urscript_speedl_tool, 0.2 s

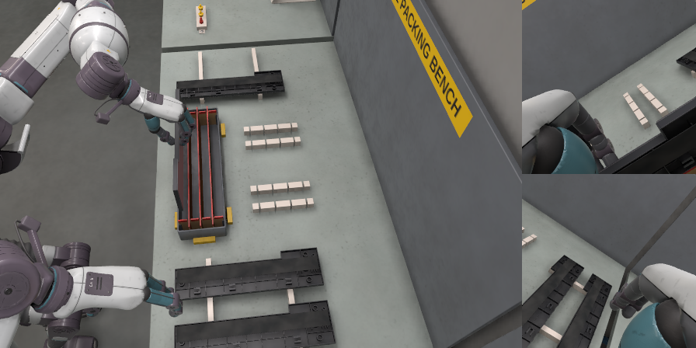R -226 747 234, 0 100 0, 99 0 11, 119, tips 21 -14 152, 30 130 154, 6 130 155. L -225 866 717, 10 99 -1, -99 10 -10, 7, tips 23 -46 151, 29 -74 154, 6 -74 154. Base. Camera 1048, 0 82 57, 100 0 0

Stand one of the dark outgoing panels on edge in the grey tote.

speedl(in_tool([0.000, 0.000, 0.000, 0.00, 0.00, 0.00]), a=5) # right
rq_move(0) # right
set_thumb([0.000, 0.000, 0.000]) # right
set_index([0.000, 0.000, 0.000]) # right
set_middle([0.000, 0.000, 0.000]) # right
speedl(in_tool([-0.003, 0.011, 0.132, 0.01, -0.01, 0.00]), a=5) # left
rq_move(255) # left
set_thumb([0.000, 0.000, 0.000]) # left
set_index([0.000, 0.000, 0.000]) # left
set_middle([0.000, 0.000, 0.000]) # left
set_base([0.000, 0.000, 0.00])
